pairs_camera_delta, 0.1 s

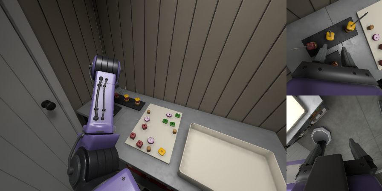R 497 349 -30, 0 81 59, 58 48 -66, 94. L -178 -37 843, 33 63 70, 48 52 -70, 46. Base. Head 55 36. Camera 620, 0 -81 -59

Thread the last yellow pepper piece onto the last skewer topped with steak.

R: position x=+1 y=+0 z=+0 rotation rx=+0.0 ry=+0.0 rz=+0.0 | L: position x=+40 y=+38 z=-54 rotation rx=+0.5 ry=+10.8 rz=+5.4 | base forward=+0 left=+0 turn_left=+0.0 | head pan=-0.1 tilt=+0.0
